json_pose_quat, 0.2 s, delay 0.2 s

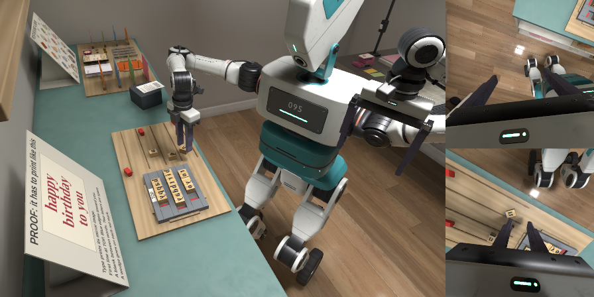R 329 -316 77, 0 0 -100, 12 99 0, 41. L 280 265 335, 0 0 -100, 0 -100 0, 128. Base. Camera 928 330 779, -61 -48 -63, -64 76 5
{"right": {"position": [0.329, -0.316, 0.077], "rotation": [0.001, 0.060, 0.998, 0.002], "gripper": 0.041}, "left": {"position": [0.280, 0.265, 0.335], "rotation": [0.001, 1.000, 0.000, 0.001], "gripper": 0.128}, "base": [0.000, 0.000, 0.000]}

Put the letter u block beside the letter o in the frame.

{"right": {"position": [0.305, -0.346, 0.063], "rotation": [-0.001, -0.143, 0.990, 0.001]}, "left": {"rotation": [0.000, 1.000, 0.000, 0.001]}}
